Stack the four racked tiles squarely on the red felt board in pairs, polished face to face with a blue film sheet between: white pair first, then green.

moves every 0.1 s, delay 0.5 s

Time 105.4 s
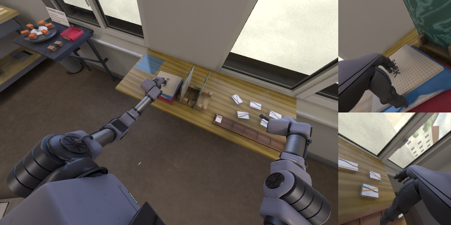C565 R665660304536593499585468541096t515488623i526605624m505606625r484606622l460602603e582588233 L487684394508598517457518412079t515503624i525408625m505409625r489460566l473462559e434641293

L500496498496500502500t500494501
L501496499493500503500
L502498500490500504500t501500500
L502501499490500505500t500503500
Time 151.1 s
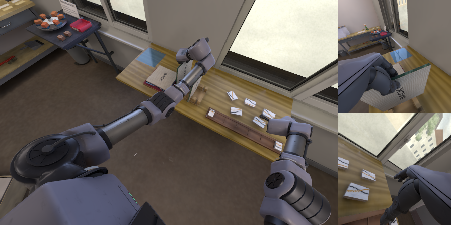C565 R663664303536593498586468540096t515488623i526605624m505606625r484606622l460602603e581592234 L528632405523592531581500442004t514464624i521446625m505446626r488457555l472460551e493607309

B484570446
L501496501500500499500 B484571445
B485569446
B485568446
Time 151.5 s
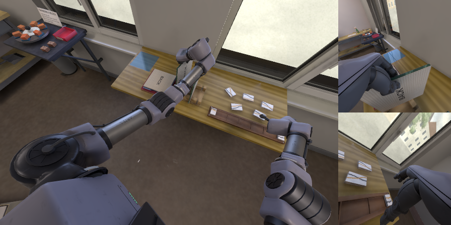C565 R664661302536593498586468540096t515488623i526605624m505606625r484606622l460602603e583589233 L529629404523592531581500442004t514464624i521446625m505446626r488457555l472460551e495604308

B486564450
B486560453
B488553458
B489546464
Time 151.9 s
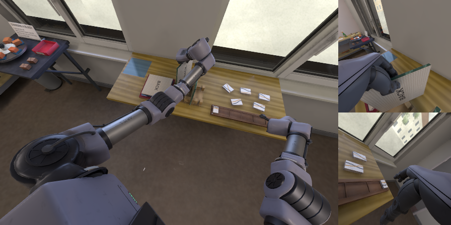C565 R662665304536593498586468539096t515488623i526605624m505606625r484606622l460602603e581593236 L528633407523592531581499441004t514464624i521446625m505446626r488457555l472460551e493608311

B491539469
B492531476
B494523482
Lt507463481i499517492m500521486 B497512490
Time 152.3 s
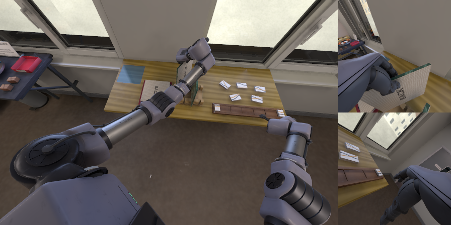C564 R661663304535593499586468540096t515488623i526605624m505606625r484606622l460602603e580590235 L526630406523592531582500442004t514464624i521446625m505446626r488457555l472460551e492605310

hold
hold
hold
hold
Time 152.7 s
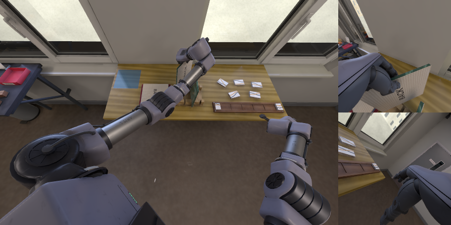C566 R665663297536593499586468540096t515488623i526605624m505606625r484606622l460602603e583591228 L530631399523592531582499442004t514465624i521446625m505446626r488457555l472460551e495606304

hold
hold
hold
L496494500500502500500
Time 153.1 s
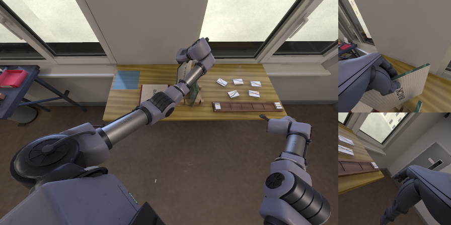C565 R659661301536593499585468541096t515488623i526605624m505606625r484606622l460602603e576589230 L522629401523592532582499443004t515465624i521446625m505446625r488457555l472460551e488604306

L490492499500505500500
L480490497500509500500
L473489495500513500500
L466488494501516500500
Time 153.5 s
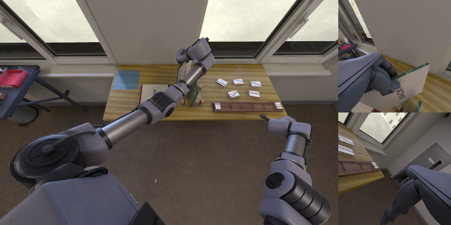C565 R659661301536593499585468541096t515488623i526605624m505606625r484606622l460602603e576589230 L522629401523592532582499443004t515465624i521445625m505446625r488457555l472460551e488604306

L462488494501518500500
L460489494501519500500
L461489494501519500500
L461490494501519500500
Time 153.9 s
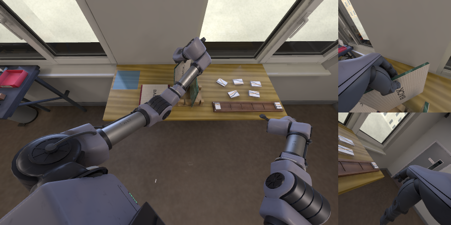C565 R659661301536593499585468541096t515488623i526605624m505606625r484606622l460602603e576589230 L517627400525592529577499436004t515465624i521445625m505446625r488457555l472460551e484609305

L461491494501519500500
L460492493500519500500
L459493493500519500500
L460494494501518500500
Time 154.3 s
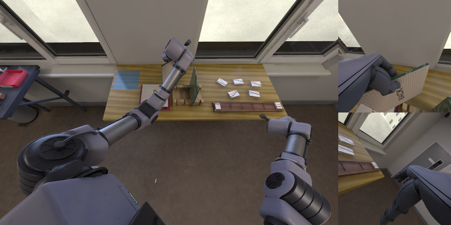C565 R659661301536593499585468541096t515488623i526605624m505606625r484606622l460602603e576589230 L501625397532592523558500418004t515465624i521445625m505446625r488457555l472460551e469623305

L461497494501518500500
L465501495500517500500
L470505496500515499500
L480509497500511499500
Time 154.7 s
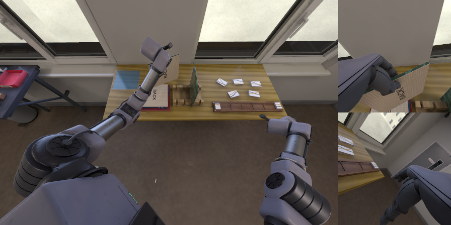C565 R659661301536593499585468541096t515488623i526605624m505606625r484606622l460602603e576589230 L485623393536592514533501406004t515465624i521445625m505446625r488457555l472460551e444629308

L487513498499506499500
L495514501499503499500
L498512502500501499500
L500508502
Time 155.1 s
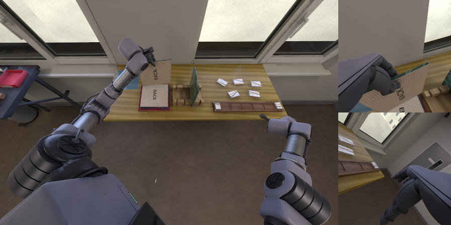C565 R658661301535593499585468541096t515488623i526605624m505606625r484606622l460602603e576589230 L471625390538592505509502400004t515465624i521445625m505447625r488457555l472460551e408622310

L499504502
hold
hold
hold
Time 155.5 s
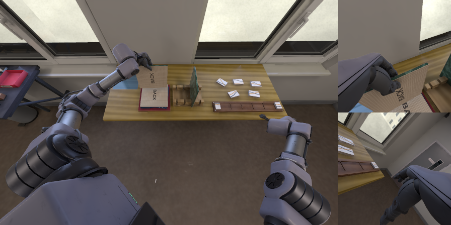C565 R659661301536593499585468541096t515488623i526605624m505606625r484606622l460602603e576589230 L466631389539592501500502400004t515465624i521445625m505447625r488457555l472460551e390612308

hold
hold
L500495500
hold
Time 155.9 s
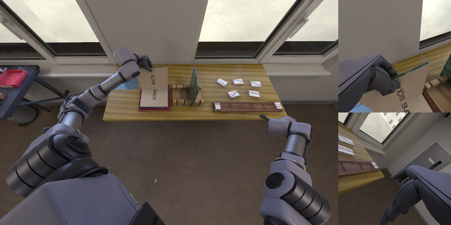C565 R659661301536593499585468541096t515488623i526605624m505606625r484606622l460602603e576589230 L466634389539592502500502400004t515465624i521445625m505447625r488457555l472460551e391614306

hold
hold
hold
L499498502501501500500
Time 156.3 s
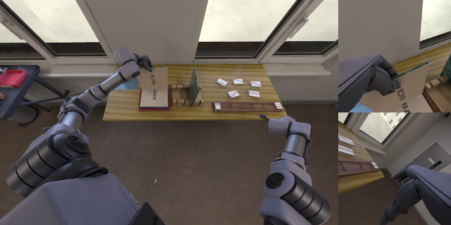C565 R659661301536593499585468541096t515488623i526605624m505606625r484606622l460602603e576589230 L466634389539592502500502400004t515465624i521445625m505447625r488457555l472460551e391614306

L499501502501502500500
L499505501503503500500t505463481
L499507498505504500500
L498506490509504500500
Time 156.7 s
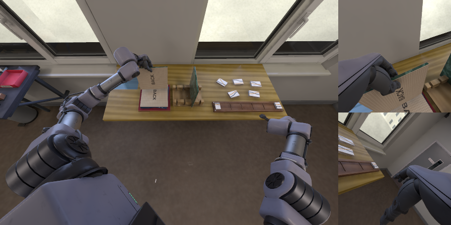C565 R659661301536593499585468541096t515488623i526605624m505606625r484606622l460602603e576589230 L466634388539592502500502400004t515465624i521445625m505447625r488457555l472460551e390614306

L499504482512503500500
L499503473516502500500
L501503468518501500500
L501505465519500500500
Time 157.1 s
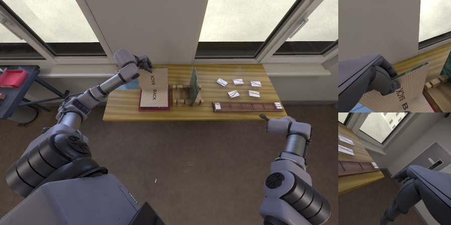C565 R659661301536593499585468541096t515488623i526605624m505606625r484606622l460602603e576589230 L466637389539592504497505400004t515465624i521445625m505447625r488457555l472460551e389614306

L501507467519500499500
L500510468519500500500
L500513469519500500500
L500516470519500500500
